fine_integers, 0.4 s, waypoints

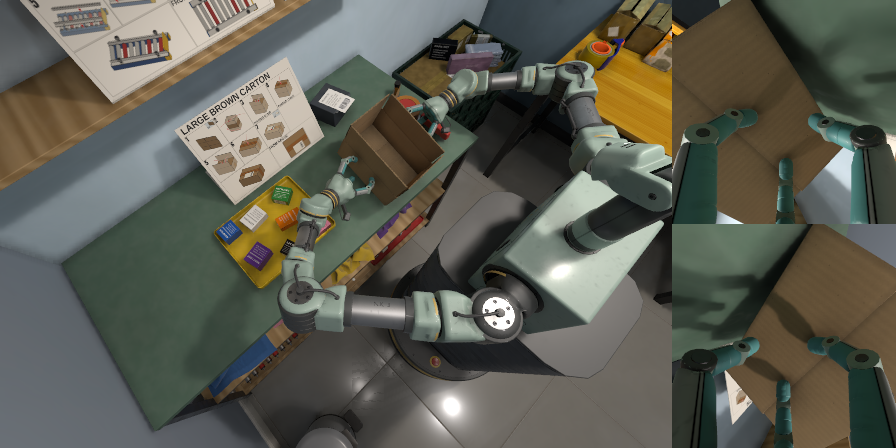R 545 -150 935, 17 91 -37, -38 41 83, 63, tips 0 -40 147, 34 19 146, -35 19 147. L 544 74 935, 18 -91 -38, 38 42 -83, 69, tips 0 40 147, 39 -19 147, -39 -19 147. Base. Camera 165 466 1782, 33 -24 -91, -68 -73 -5
54477,-15050,93488,-3272,23181,14941,6314,0,-4022,14663,3399,1895,14649,-3477,1890,14705,54424,7351,93470,3201,23182,-14885,6894,0,3980,14675,3936,-1925,14704,-3929,-1935,14700,0,0,0

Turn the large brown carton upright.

54369,-14726,88277,-99,27237,15666,6525,0,-4100,14737,3203,2407,14721,-3300,2538,14732,54376,6907,88387,42,27205,-15629,6904,0,4042,14590,3627,-2370,14715,-3624,-2426,14709,-14,4,0
